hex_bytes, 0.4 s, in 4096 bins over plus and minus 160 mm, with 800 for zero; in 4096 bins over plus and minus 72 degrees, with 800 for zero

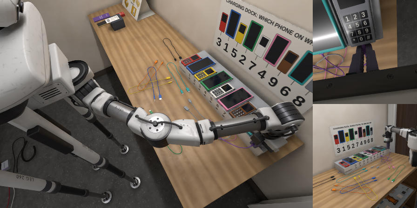R 309 651 217, 1 100 0, 44 0 -90, 7. Base. Camera 737, -11 82 56, 99 13 0

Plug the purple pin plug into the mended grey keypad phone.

8008008008038057FDD8B800800800
